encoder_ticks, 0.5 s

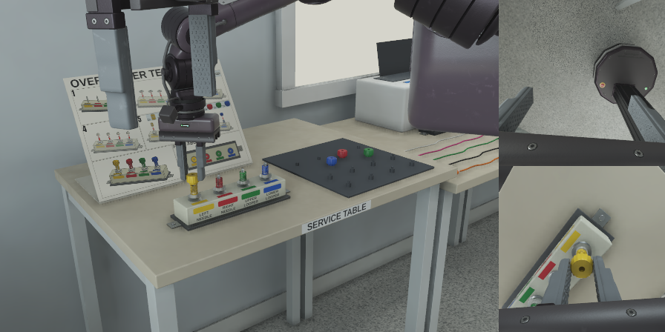R joints 94 9 -112 67 -71 12 44, 559 -51 952, 0 0 -100, 97 24 0, 25. L joints 28 137 -10 131 -77 47 120, 285 394 1220, 0 0 -100, 0 -100 0, 110. Torso joints 807. Base. Camera 37 742 1308, 42 -84 -34, -90 -43 -3
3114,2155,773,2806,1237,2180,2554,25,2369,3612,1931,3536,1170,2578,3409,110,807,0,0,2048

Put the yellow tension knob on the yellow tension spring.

3100,2155,783,2800,1233,2165,3314,0,2368,3610,1928,3538,1174,2574,3412,110,811,0,0,2048
